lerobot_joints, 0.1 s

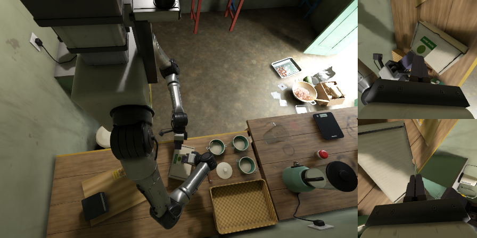R joints 9 40 -49 96 73 -97 -33, 228 -227 174, -67 23 -70, -67 23 71, 0. L joints 23 13 -87 103 -145 47 -106, 197 -159 223, -11 -70 -71, 11 70 -71, 0. Torso joints 652. Base. Camera 140 -373 1192, 8 37 -93, 99 -11 4
{"right_j1.pos": 9.0, "right_j2.pos": 40.2, "right_j3.pos": -49.0, "right_j4.pos": 96.2, "right_j5.pos": 72.9, "right_j6.pos": -96.9, "right_j7.pos": -32.6, "right_grip.pos": 0, "left_j1.pos": 22.8, "left_j2.pos": 12.8, "left_j3.pos": -86.8, "left_j4.pos": 102.6, "left_j5.pos": -145.4, "left_j6.pos": 47.2, "left_j7.pos": -105.9, "left_grip.pos": 0, "t1.pos": 652.3, "forward.pos": 0.0, "left.pos": 0.0, "turn_left.pos": 0.0}

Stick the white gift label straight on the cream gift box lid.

{"right_j1.pos": 9.0, "right_j2.pos": 40.2, "right_j3.pos": -49.0, "right_j4.pos": 96.3, "right_j5.pos": 72.8, "right_j6.pos": -96.9, "right_j7.pos": -32.6, "right_grip.pos": 0, "left_j1.pos": 22.8, "left_j2.pos": 12.8, "left_j3.pos": -86.8, "left_j4.pos": 102.6, "left_j5.pos": -145.4, "left_j6.pos": 47.2, "left_j7.pos": -105.9, "left_grip.pos": 0, "t1.pos": 652.3, "forward.pos": 0.0, "left.pos": 0.1, "turn_left.pos": 0.0}
